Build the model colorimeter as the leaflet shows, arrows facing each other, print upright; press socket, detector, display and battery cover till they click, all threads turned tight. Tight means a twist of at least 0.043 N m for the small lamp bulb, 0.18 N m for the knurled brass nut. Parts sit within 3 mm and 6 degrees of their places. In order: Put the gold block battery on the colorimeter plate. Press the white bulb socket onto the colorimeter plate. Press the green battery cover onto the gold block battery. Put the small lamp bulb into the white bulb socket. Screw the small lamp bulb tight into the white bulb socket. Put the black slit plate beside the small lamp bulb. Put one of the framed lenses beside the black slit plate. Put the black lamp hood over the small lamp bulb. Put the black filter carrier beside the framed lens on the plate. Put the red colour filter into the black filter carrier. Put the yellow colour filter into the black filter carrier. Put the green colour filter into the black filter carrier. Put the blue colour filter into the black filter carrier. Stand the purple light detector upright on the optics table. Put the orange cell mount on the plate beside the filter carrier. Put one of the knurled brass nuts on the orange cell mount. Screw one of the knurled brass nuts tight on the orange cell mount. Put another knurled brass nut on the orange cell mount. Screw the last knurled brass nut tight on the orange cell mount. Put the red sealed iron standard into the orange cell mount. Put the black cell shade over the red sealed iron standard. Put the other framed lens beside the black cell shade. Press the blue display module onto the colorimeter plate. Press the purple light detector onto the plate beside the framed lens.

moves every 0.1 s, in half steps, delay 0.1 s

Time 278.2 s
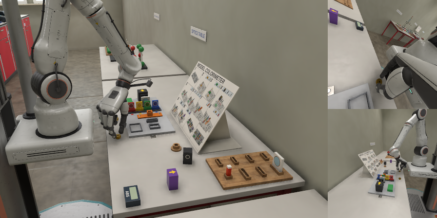C523 R448641511500600500446500416009t522545675i523588677m509562601r486557589l470556581e415493503

R500508498m500500503r500500503
R498510498m500501502l501500501
R500510500
R500510498
R500500498
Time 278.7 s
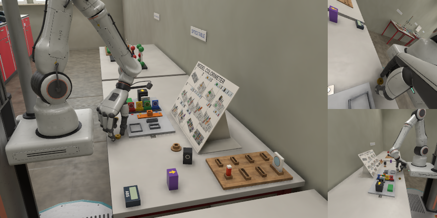C523 R448643511500600499446500416019t521538677i521595678m509562606r486557593l470556584e417494505

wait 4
Ri500501500
hold
R500498500
Rt500505500i500496500
Rt500511500i501490500
R500498498t500511500i501488500
Rt500503499i500498499m500500499
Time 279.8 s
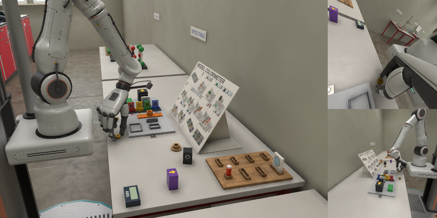C523 R448643511500600500446500416012t521543677i522591678m509562606r486557593l470556584e416494505

Rt501504498i500497498m500500496r500501498l500500498
Rt501508497i501493497m500499495r500500496l501500496
R500496498m500500495r500500496
R500490498t501508498i501492498m500500495r500500496l501501496
R498484500m500500496r500500496l501501496
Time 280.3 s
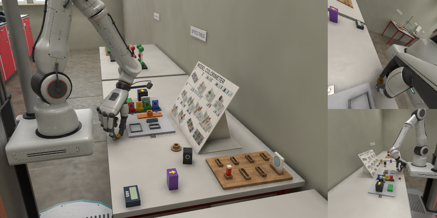C523 R448642511500600500446500416008t521546676i522588677m509562601r486557590l470556581e416494505

R498478500m500500496r500501496
R500478498m500500496r500501496l500501497
Rm500500496r499501496l500500497
Rm500500496r499501496l500501497
Rm500500496l500501497
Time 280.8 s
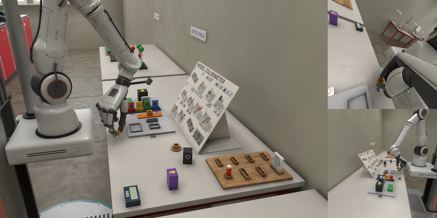C523 R448638511500600500446500416008t521546676i522588677m510563593r486558583l470557575e413493502

hold
R502494506500498500500m499501498r500502499l500501499
R510482524500492500500
R520476546500484500500
R530478570500478500500r499502499
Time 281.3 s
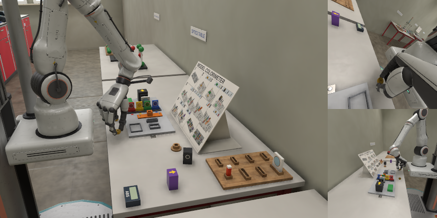C523 R449636513500600500448500414008t521546676i522588677m509563589r486559580l469559573e412493502

R537484588500472500500
R541490594500470500500
R539496594502470500500
R539498594502470500500
R539500590502470500500
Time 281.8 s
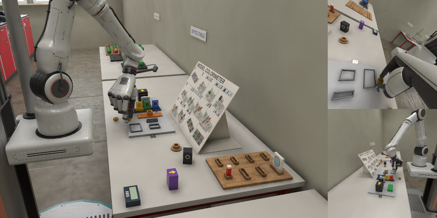C523 R460632539500600499474499404009t521546676i522588677m509564589r485561580l469559572e418498517

R537504586502472500500
R532506574502476500500
R524508554502482498500
R516508530504488498500
R506504512
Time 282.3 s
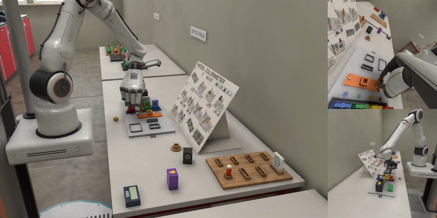C523 R468634558499600498495498400009t521546676i522588677m509564589r485561580l469559572e422504528

hold
hold
hold
hold
R500500498
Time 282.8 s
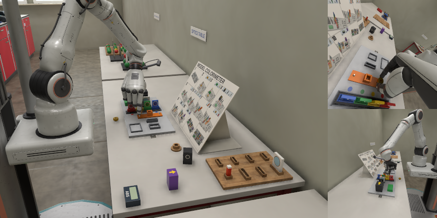C523 R469634559500600500496500400009t521546676i522588677m509564589r485561580l469559572e422503527

R500504496
R500508496
R500508496
R498508498500502500500
R498510498
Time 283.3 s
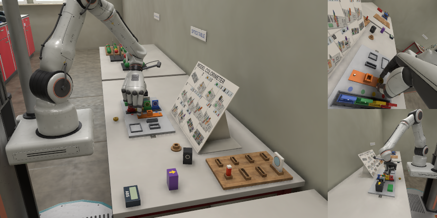C523 R469637559500600500496500400009t521546676i522588677m509564589r485561580l469559572e423504528

R500510498
R500508498
R500498498
R500496498
hold
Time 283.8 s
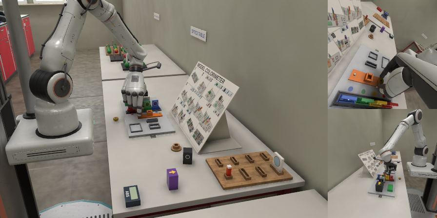C523 R469637559500600500495500400008t521546676i522588677m509564589r485561580l469559572e423504529

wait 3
Rt501504499i501496499m500500502r500500501l500500501
Rt500496500i500504500m500500503r500499503l500499502
Rt498495500i501505500m500500504r500499503l501499503
Rt493498500i507502500m500500504r500499503l501499503
Rt486503500i513497500r500500503
Rt484508500i515492500m500500502l501500502
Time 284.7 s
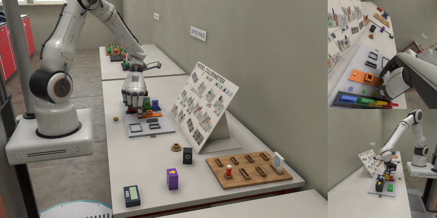C523 R469637559500600500495500400013t513543676i531591678m509563595r486560584l469558576e423504529

Rt489509500i510492500m500500502r500500502
Rt497509499i503492499l501500502
Rt505509499i497492498m500500502r500499501
Rt508509499i495491498
Rt508506500i496495499r500500501
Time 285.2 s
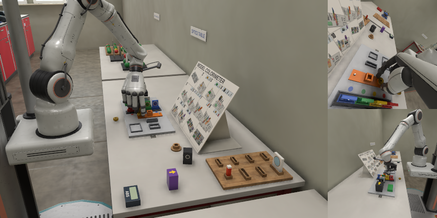C523 R469637559500600500495500400000t504553676i538579677m509563597r486559587l469558579e423504529

Rt508505500i496496499m500500501
Rt509504499i496497498l500500501
Rt510504499i495497498r500500501
Rt511504499i494497498
Rt512505498i493496498
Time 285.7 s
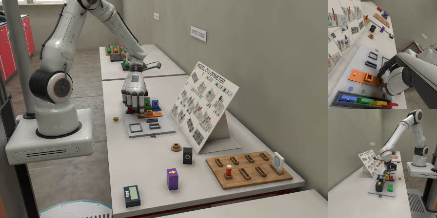C523 R469637559500600500495500400002t509549677i533583677m509563598r486559588l469558580e423504529

Rt512506498i493495498
Rt511507497i494494497m500500501
Ri496493498
Rt504500500i498502500
Rt502497500i499505500
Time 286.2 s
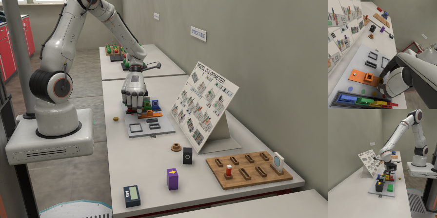C523 R469638559500600500495500400008t519545676i523587678m509563599r486559588l469558580e423504529

Rt501496500i500505500
Rt496497500i504503500
Rt489501500i511499500
Rt484506500i515494500
Rt486509500i513491500
